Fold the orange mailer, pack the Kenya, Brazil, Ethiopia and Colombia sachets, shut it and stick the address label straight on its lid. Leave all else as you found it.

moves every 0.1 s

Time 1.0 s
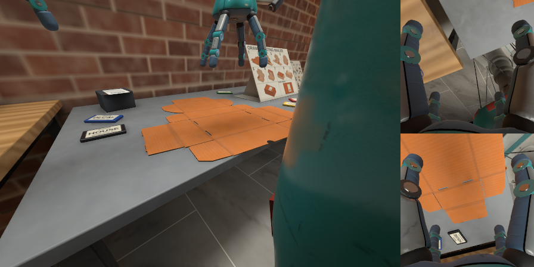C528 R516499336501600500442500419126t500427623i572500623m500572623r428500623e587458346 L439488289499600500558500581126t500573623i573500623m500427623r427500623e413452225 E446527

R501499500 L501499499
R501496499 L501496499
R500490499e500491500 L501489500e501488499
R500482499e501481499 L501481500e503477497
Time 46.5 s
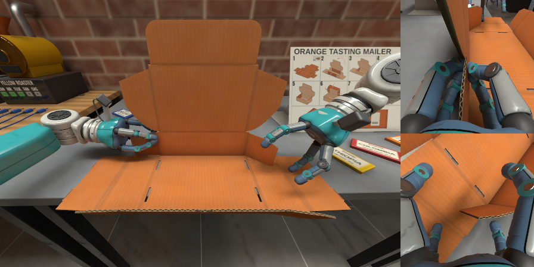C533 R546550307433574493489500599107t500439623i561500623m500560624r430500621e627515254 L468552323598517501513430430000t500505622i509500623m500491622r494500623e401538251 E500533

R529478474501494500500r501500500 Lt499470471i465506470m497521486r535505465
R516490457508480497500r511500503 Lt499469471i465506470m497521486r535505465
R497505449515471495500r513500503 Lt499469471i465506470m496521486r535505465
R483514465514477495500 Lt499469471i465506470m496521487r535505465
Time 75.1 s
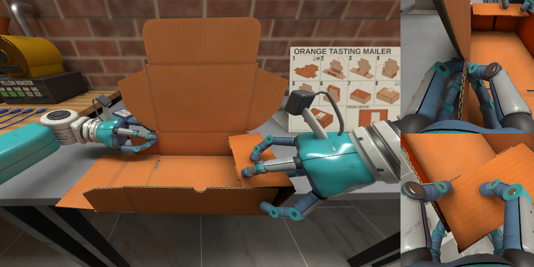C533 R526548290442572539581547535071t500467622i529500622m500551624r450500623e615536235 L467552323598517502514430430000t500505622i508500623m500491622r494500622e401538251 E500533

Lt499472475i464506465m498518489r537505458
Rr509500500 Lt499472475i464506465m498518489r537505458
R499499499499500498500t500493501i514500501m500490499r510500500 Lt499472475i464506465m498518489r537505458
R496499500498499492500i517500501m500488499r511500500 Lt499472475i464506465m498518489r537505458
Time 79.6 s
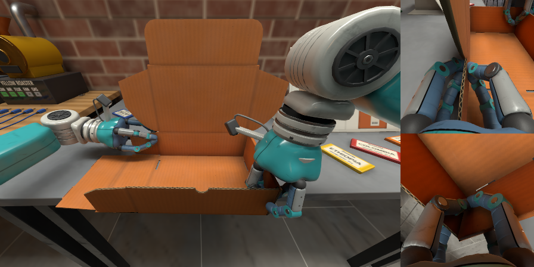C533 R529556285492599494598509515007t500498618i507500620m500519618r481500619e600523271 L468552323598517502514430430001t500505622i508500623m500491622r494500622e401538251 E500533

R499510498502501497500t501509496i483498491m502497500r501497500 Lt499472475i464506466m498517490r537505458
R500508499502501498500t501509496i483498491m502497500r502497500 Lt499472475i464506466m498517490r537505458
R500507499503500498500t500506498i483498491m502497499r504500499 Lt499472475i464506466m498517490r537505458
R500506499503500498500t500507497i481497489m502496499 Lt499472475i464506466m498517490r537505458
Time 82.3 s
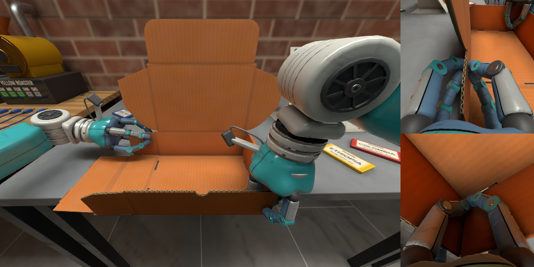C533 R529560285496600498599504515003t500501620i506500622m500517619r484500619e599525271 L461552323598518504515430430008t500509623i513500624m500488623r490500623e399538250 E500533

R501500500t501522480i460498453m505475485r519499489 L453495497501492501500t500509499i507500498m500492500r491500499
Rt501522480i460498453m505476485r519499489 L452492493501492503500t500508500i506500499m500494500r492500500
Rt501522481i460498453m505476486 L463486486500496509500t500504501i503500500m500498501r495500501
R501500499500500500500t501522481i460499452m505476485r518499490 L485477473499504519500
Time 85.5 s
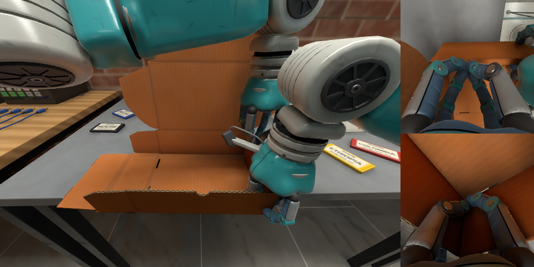C533 R529560285497600498599504515003t500501620i507500623m500518619r484500620e599525271 L528543311505600500570497428000t500507624i510500624m500493624r491500624e457496289 E500533

Rt502524478i460500458m506474484r516499492 L500507499i494500499r506500499
Rt502524478m506474484r515499492 L500509499
Rt502524478m506474484r515499492 L499512499t500497498i493500497m500508496r508500496
Rt502524478m506474484r515499492 L499514499t500486491i478500486m500524484r524500484
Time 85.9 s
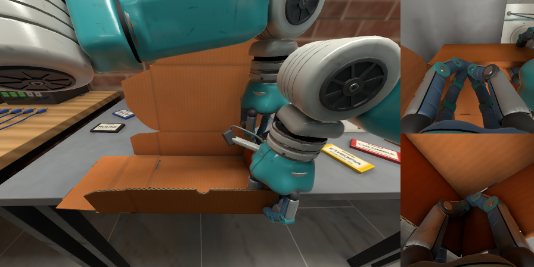C533 R529560286497600498599504515003t500501620i507500623m500518619r484500619e599525271 L529544312506600501570497428000t500504623i509500624m500493625r492500625e458497289 E500533

Rt502524477m506474483r515499492 Lt500491495i484500491m500518490r517500490
Rt502524477m506474483r515499492 Lt500494497i489500494m500513493r511500494
Rt502524477m506474483r515499492 Lr511500494
Rt502524477m506474483r515499492
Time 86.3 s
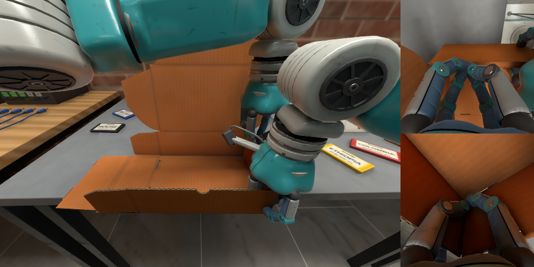C533 R529560286497600498599504515003t500501620i507500623m500518619r484500619e599525271 L529544312506600501570497428000t500504623i509500624m500493625r492500624e458497289 E500533

Rt502524477m506474483r515499492
Rt502524477m506474483r515499492
Rt501516488i471500478m502483492r509499496
R501501501t500503498i494500497m501497499r502500499
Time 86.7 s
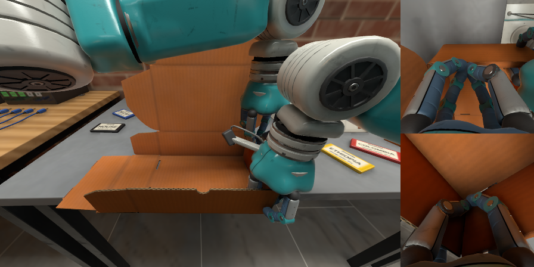C533 R529560286497600498599504515004t500501621i507500623m500518620r484500619e599525271 L529544312506600501570497428000t500504623i509500624m500493625r492500624e458497289 E500533

R502501502t500499500i501500500m500501500r499500500
R501501502t500498499i502500499m500502500r498500500
Rt500497499i502500499m500503500r498500500
R500500503t500491500i507500499m500507501r494500501
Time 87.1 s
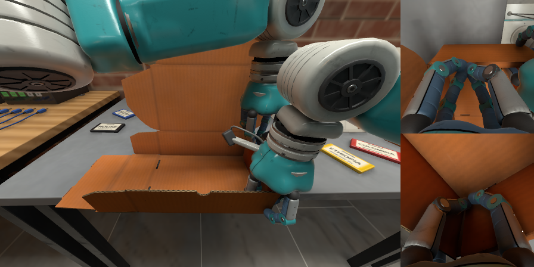C533 R529560286497600498599504515010t500497620i511500623m500521620r480500620e599524271 L529544312506600501570497428000t500504623i509500623m500493625r492500624e458497289 E500533

Rt500480502i519500499m500517502r482500502
R499499503t500479503i520500499m500515503r479500503
R499499503t500485502i518500499m500509502r487500502
R499499502t500492501i505500500m500501501r498500501
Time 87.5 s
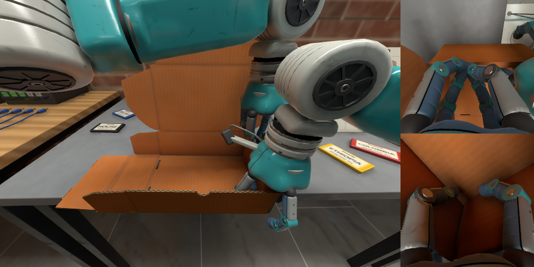C533 R529560287497600498599504515046t500476623i530500622m500535623r462500623e599524271 L529544312506600501570497428000t500504623i509500623m500493625r492500624e458497289 E500533

Ri499500501m500497500r505500500
Ri496500501m500495500r507500500
R500499501m500494500r507500500
Rm500494500r507500500
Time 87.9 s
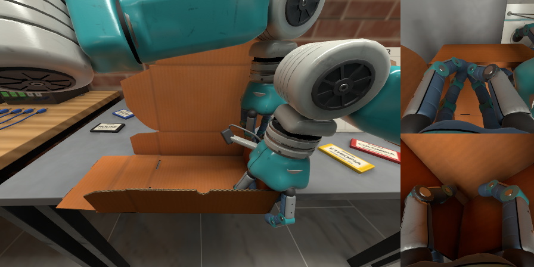C533 R529560287496600498599504515043t500473623i527500623m500530623r469500623e599524271 L529544312506600501570497428000t500504623i509500623m500493625r492500624e458497289 E500533

hold
hold
hold
hold
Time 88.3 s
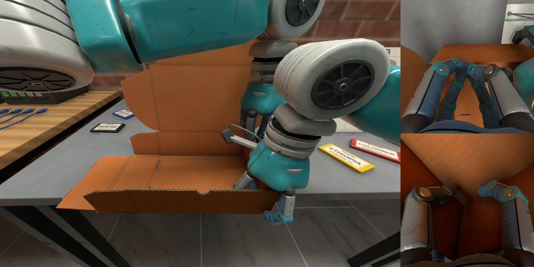C533 R529560287496600498599504515040t500473623i527500623m500527623r473500623e599524272 L529544312506600501570497428000t500504623i509500623m500493625r492500624e458497289 E500533

R500500501
hold
hold
R502499498t500497500i502500500m500503500r498500500 L498495499i489500495
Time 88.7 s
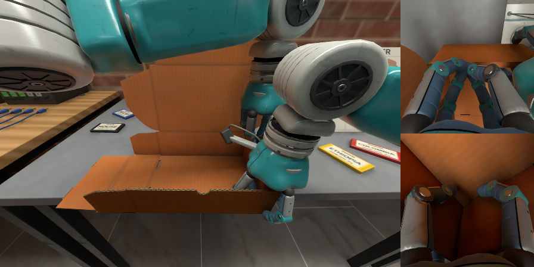C533 R529561287496600498599504515040t500473623i527500623m500527623r473500623e598524271 L529544311505600501570497428000t500504623i509500623m500493625r492500624e458497289 E500533

R502499496t500489500i511500500m500511500r489500500 L497477500t500505501i499500499m500502497r501500498
Rt500489500i511500500m500512500r489500500 L495462500500500499500t500530505i526500504m500473503r474500503e494482509
R500499500i509500500r491500500 L487461498500500498500t500551501i542500502m500450500r454500500
R499498502 L469474499500500496500i546500500r452500499
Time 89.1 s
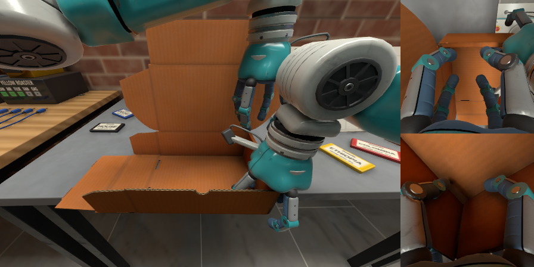C533 R529560287496600498599504515062t500462623i537500623m500538623r463500623e599524271 L524530311508600501570495428064t500541627i535500627m500464627r464500627e454492292 E500533

R499498502 L452487500500500493500t500529495i533500496m500466496r467500496e442508511
R498498502500500501500t500499500 L443493499500500492500e431507508
R499495503 L442496495500501492500r483500497e432510500
R500494501501500502500 L443496496501504492500r494500499
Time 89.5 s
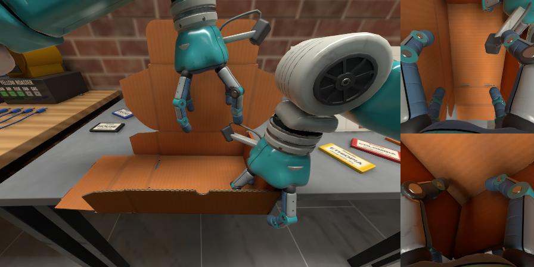C533 R528559288495600498599505515064t500461623i538500623m500539623r461500623e598524271 L500527310520598501568487427107t500560623i560500623m500440624r440500623e426495294 E500533

R499490501502499501500 L442499496503508491500
R499483501501498501500 L443502495505514490500
R499475501500497502500 L445504494507518490500
R499470501501497502500e502483513 L455505495507517492500
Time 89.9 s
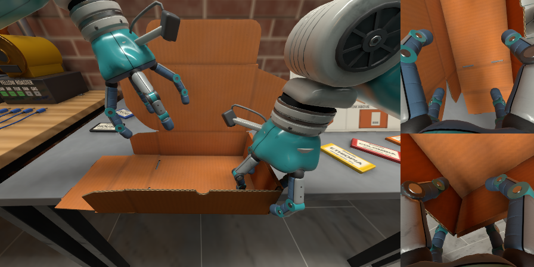C533 R528551288493600500598507519064t500461623i538500623m500539623r461500623e598522273 L476528308535594504548486413107t500560623i560500623m500440623r439500623e397502284 E500533

R499466502501495503500e505473519 L464505496506515493500
R496463505501489506500e508466521 L468504497506514493500e467509471
R491462509503483509500e507466519 L468505496507515493500e469509469
R480476519505477511500e500479512 L468505496507515493500e471505469
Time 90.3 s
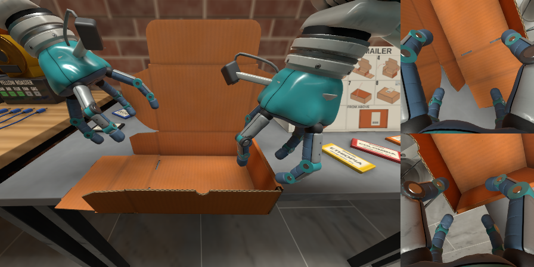C533 R524536292483598501591516538065t500461623i538500623m500539623r461500623e601508282 L462531306545589503526491404107t500560623i560500623m500440623r439500623e381505271 E500533

R471496528507473512500 L469506497506514493500
R470511530507473512500 L471509499505513492500
R474522524506478510500 L474513501504511491500
R483535513504487506500 L479516504503509489500
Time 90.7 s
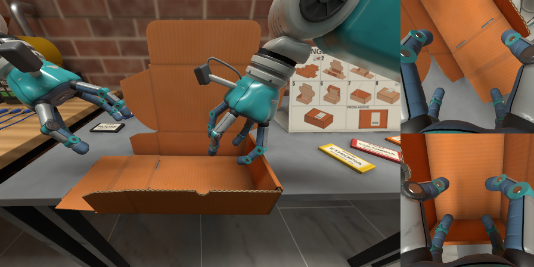C533 R512543304466594500568524569065t500461623i538500623m500539623r461500623e597509283 L450536306557582500507495400107t500560623i560500623m500440623r439500623e371507257 E500533

R491544503 L483518506501507487500
R496540499 L488521509499505487500
R499531499 L493522510498502487500
R500522499 L498523511497500487500
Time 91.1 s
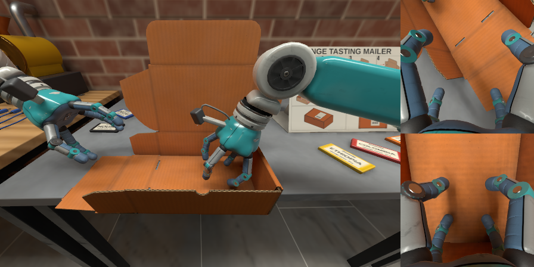C533 R510559304466594500567524570065t500461623i538500623m500539623r461500623e595517279 L446545310572569495500493400107t500560623i560500623m500440623r439500623e371514250 E500533

R499515499 L500522511497500488500
R500508499 L500514507498500492500
Rm500500501
hold
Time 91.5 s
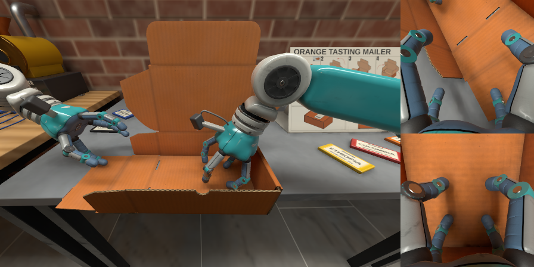C533 R510560304466594501567524570064t500461623i538500623m500539622r462500622e595518278 L446550313579561493499490400107t500560623i560500623m500440623r439500623e375519250 E500533

Rm500500502
Rr498500502 L503499500
L516501499
L528502497498500501500
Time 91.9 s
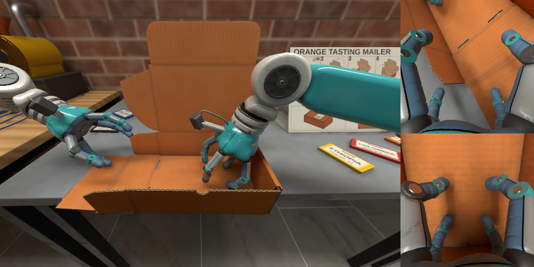C533 R510560304466594501567523570064t500461623i538500623m500538623r462500622e595518279 L451551312579561493499490400107t500560623i560500623m500440623r439500623e376520251 E500533

L521497492493500503500
Rr497500502 L508493486488501506500
Rm500501502 L503493480489502510500
L507495476493503512500
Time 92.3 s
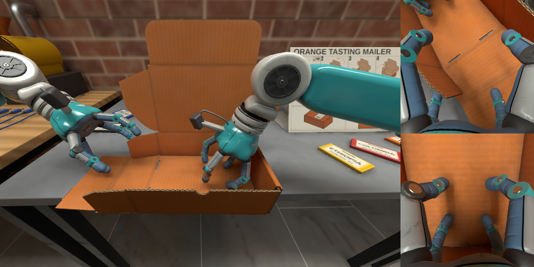C533 R510560304466594501567523570064t500461623i538500623m500538623r462500623e595518279 L455549305571568483500476403109t500560623i560500623m500438623r439500623e377518255 E500533

L513495476493503512500
L519495479492503510500
Rr496500502 L525495485491503506500m500503500
L528495492491502502500
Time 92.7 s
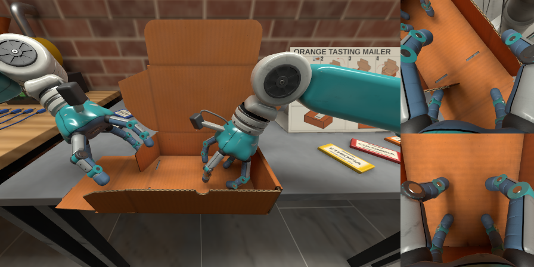C533 R510560304466594501567523570064t500461623i538500623m500538623r462500623e595518279 L464547297561574472500464407109t500560623i560500623m500438623r439500623e379516261 E500533

L526496499493500500500m500503501
Rm500502501 L518497505497500500500m500503501
Rr495500502 L493499509504500500500
L469500510509501499500
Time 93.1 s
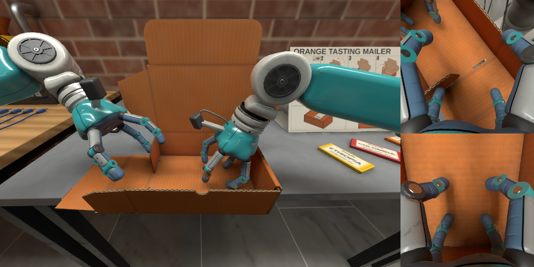C533 R510560304466594501567524570064t500461623i538500623m500538623r462500623e595518279 L465547299561574472500465406106t500561623i560500623m500441624r439500623e384517265 E500533

L463499499512503499500
Rr494500502 L470499485515506498500m500499500
L482502481521508498500
L493505483525510498500m500498500
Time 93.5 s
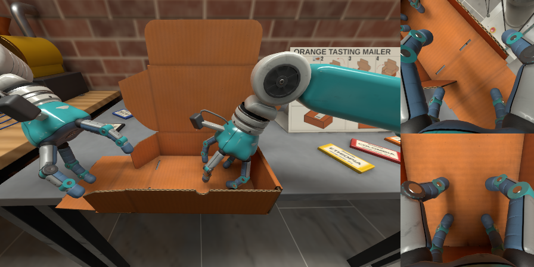C533 R510560304466594501567523570064t500461623i538500623m500538623r462500623e595518279 L455548294561578487489491401107t500561623i560500623m500440624r439500623e372514253 E500533

L500510488523510496500
L503514494516509495500
Rm500503501r493500501 L503516498508505497500
L502515502502499499500
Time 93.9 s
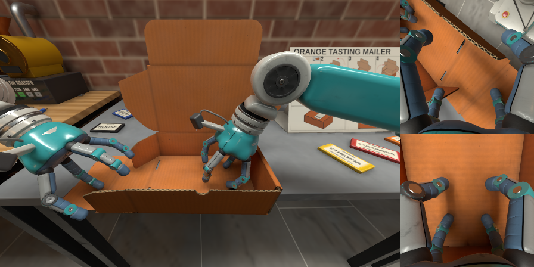C533 R510560304466594501567524570064t500461623i538500623m500538623r462500623e595518279 L456554292564577496479512403108t500561623i560500623m500439624r439500623e370517244 E500533

L501508507497486498500
L500503511492473497500
Rr492500502 L500501513492468496500
L499501512494467495500r495500499
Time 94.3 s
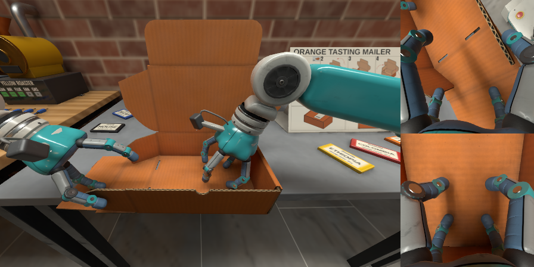C533 R510560304466594501567523570064t500461623i538500623m500538623r462500623e595518279 L455555297564575515518505402108t500561623i560500623m500439624r443500624e370520239 E500533

L498501511496468494500r494500499
L496500510498469494500
Rr491500502 L495500509500469494500r493500499
L495500508502469495500t500498501r492500499
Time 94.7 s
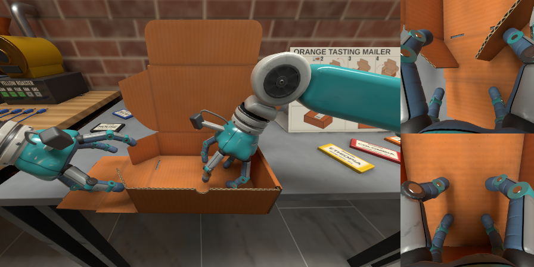C533 R510560304466594501567523570064t500461623i538500623m500538623r462500623e595518279 L453554301556571543560501420110t500562622i560500623m500439624r443500623e373527229 E500533

L494499506502470496500r491500499
L495498506501476497500r490500499
Rm500504501 L502495506498499502500
Rr490500502 L511492506494524506500r491500498
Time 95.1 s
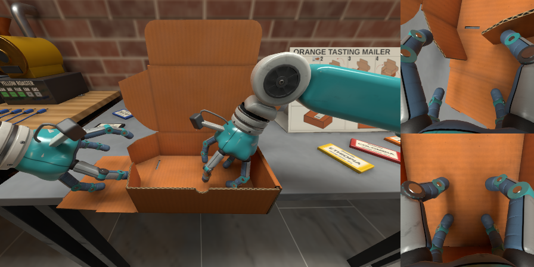C533 R510560304466594501567523570064t500461623i538500623m500538623r462500623e595518279 L453553304549572549570501428107t500559624i560500623m500439624r436500623e379534225 E500533

L519495508493538509500r497500499e488472561
L525501507494541510500r503500500
L530504503496538510500r505500501
Rr489500502 L532505498497531510500t500502500r505500501
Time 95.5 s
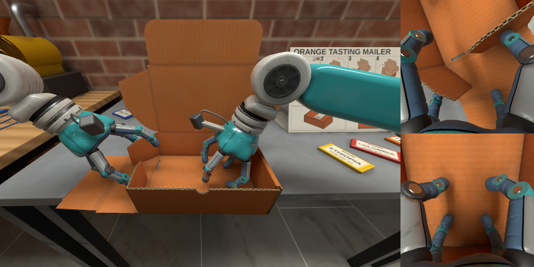C533 R510560304466594501567524570064t500461623i538500623m500538623r462500623e595518279 L462553305556582516525501403106t500559624i560500623m500439624r436500622e379523250 E500533

Rr489500501 L533505495498523510500
L532504495499516509500
L529503496500508507500t500503499m500502500
L523502498500502505500
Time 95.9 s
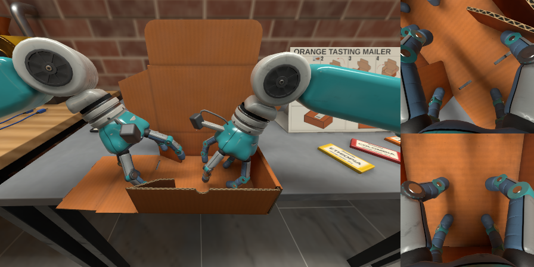C533 R510560304466594501567524570064t500461623i538500623m500538623r462500623e595518279 L476556303545589500499501400106t500560623i560500623m500441624r439500623e390522265 E500533

Rr489500502 L510500499
Rr488500502 L497497500
Rm500505501 L475493500500500494500m500498499
L455490498500500489500t500502500m500497499
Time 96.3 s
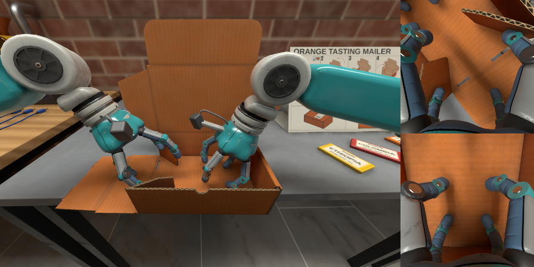C533 R510560304466594501567524570064t500461623i538500623m500538623r462500623e595518279 L470554302549587500499500400107t500561623i560500623m500441623r439500623e388522264 E500533

L450488496500500489500
L457487496500500491500t500499500m500499500
L476492498500500494500
Rr487500502 L492497499
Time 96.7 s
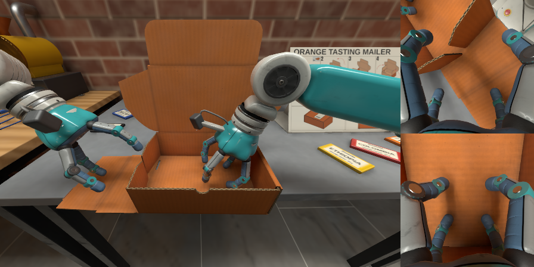C533 R510560304466594501567524570064t500461623i538500623m500538623r462500623e595518279 L456550301559581500499501400109t500561623i560500623m500439623r439500623e374518251 E500533

hold
hold
L500500500
hold
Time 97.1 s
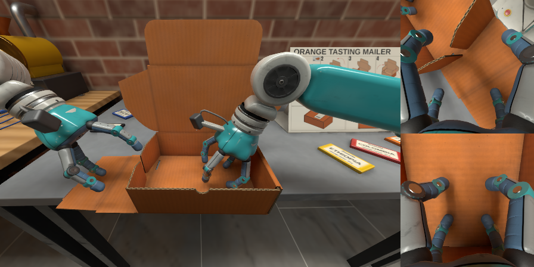C533 R510560304466594501567524570064t500461623i538500623m500538623r462500623e595518279 L456550301559581500499501400109t500561623i560500623m500439623r439500623e374518251 E500533

L500500501
Rr486500502 L500501501
hold
Rm500506502
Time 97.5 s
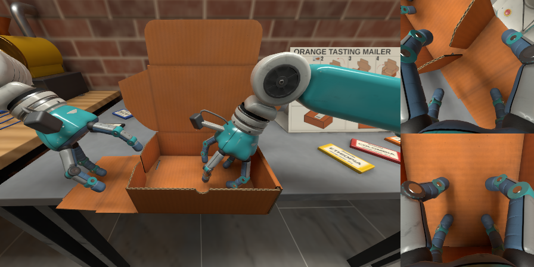C533 R510560304466594501567524570064t500461623i538500623m500538623r462500623e595518279 L456551301559581500499501400109t500561623i560500623m500439623r439500623e374518251 E500533

hold
hold
L492499490494491494500t500491500i491500500m500509500r509500500
Rr485500502 L483498481488481487500t500488500i487500500m500513500r512500500
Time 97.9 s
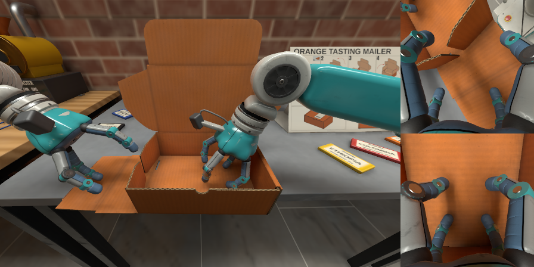C533 R510560304466594501567524570064t500461623i538500623m500538623r462500623e595518278 L453550298564577501509494401099t500556623i556500623m500443623r444500623e372518247 E500533

L480498477486478484500i487500500m500513500r512500500
L481498477485478484500t500494500i487500500m500513500r512500500
L482498478485478484500t500496500i489500500m500512500r512500500
L481498477486478484500t500496500i495500500m500505500r505500500
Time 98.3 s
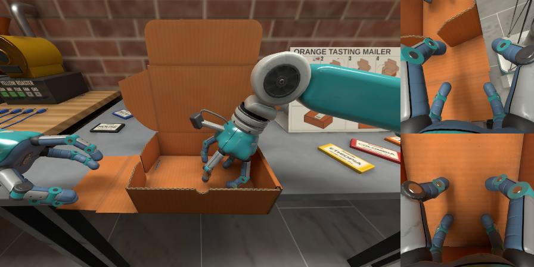C533 R510560304466594501567524570064t500461623i538500623m500538623r462500623e595518279 L446549288579560511537468413076t500547623i541500623m500458623r458500623e365519224 E500533

L481498477486478485500t500494500i496500500m500505500r505500500
L482500477486479484500t500492500
Rm500507501 L484506476487479483500t500495499i487500498m500513498r513500498
L486515474490480482500t500498500i499500500m500501500r501500500
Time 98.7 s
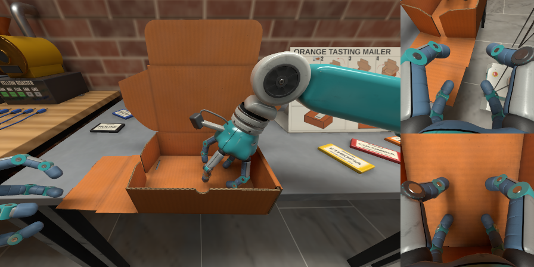C533 R510560304466594501567524570064t500461623i538500623m500538623r462500623e595518279 L438551277586543528550441437061t500540623i535500622m500466622r465500622e366517199 E500533

Rr485500502 L491527476496485484500t500493500i492500499m500508499r508500499
L497538479501491486500t500499501i505500501m500495501r496500501
L501543483504494487500
Rr484500502 L503544488505495488500
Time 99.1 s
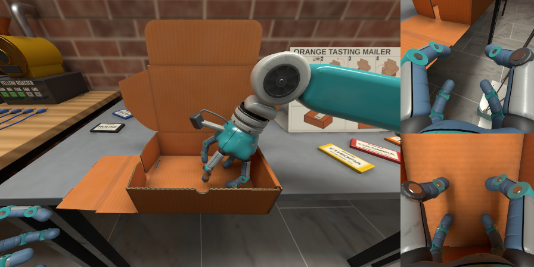C533 R510560304466594501567524570064t500461623i538500623m500538623r462500623e595518279 L437567269588523541544431442062t500538623i537500623m500463623r463500623e382527181 E500533

L505546494505497489500t500501500r497500500
Rr484500501 L506542503505499491500
Rm500507500 L505524513503500495500
L504507521
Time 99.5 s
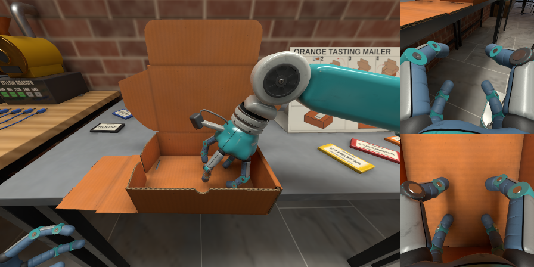C533 R510560304466594500567524570064t500461623i538500623m500538623r462500623e595518279 L439581270590510543537430439064t500539623i539500623m500462623r461500623e394538185 E500533

L504500524
Rr484500501 L503497522
L503489513
L502481504500500500500
